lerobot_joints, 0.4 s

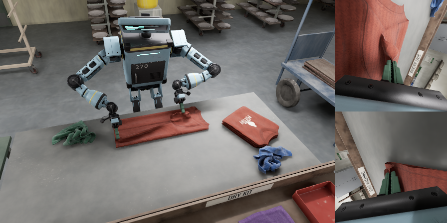R joints 61 61 -78 111 4 -49 -9, 526 -311 844, 78 2 -62, -62 -1 -78, 4. L joints 73 49 -100 133 -3 -85 7, 422 186 881, 78 1 -62, 62 1 78, 3. Torso joints 475. Base. Camera 1616 -304 2004, -72 22 -66, 27 96 3
{"right_j1.pos": 61.5, "right_j2.pos": 61.3, "right_j3.pos": -78.5, "right_j4.pos": 111.5, "right_j5.pos": 4.2, "right_j6.pos": -48.9, "right_j7.pos": -9.0, "right_grip.pos": 3, "left_j1.pos": 73.2, "left_j2.pos": 49.0, "left_j3.pos": -99.6, "left_j4.pos": 133.2, "left_j5.pos": -2.8, "left_j6.pos": -84.8, "left_j7.pos": 7.2, "left_grip.pos": 3, "t1.pos": 474.7, "forward.pos": 0.0, "left.pos": 0.0, "turn_left.pos": 0.0}

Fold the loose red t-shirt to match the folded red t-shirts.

{"right_j1.pos": 62.2, "right_j2.pos": 61.6, "right_j3.pos": -79.2, "right_j4.pos": 112.6, "right_j5.pos": 7.3, "right_j6.pos": -50.3, "right_j7.pos": -10.9, "right_grip.pos": 5, "left_j1.pos": 71.6, "left_j2.pos": 48.4, "left_j3.pos": -101.7, "left_j4.pos": 133.3, "left_j5.pos": -3.3, "left_j6.pos": -85.4, "left_j7.pos": 8.6, "left_grip.pos": 0, "t1.pos": 474.5, "forward.pos": 0.1, "left.pos": 0.0, "turn_left.pos": 0.0}
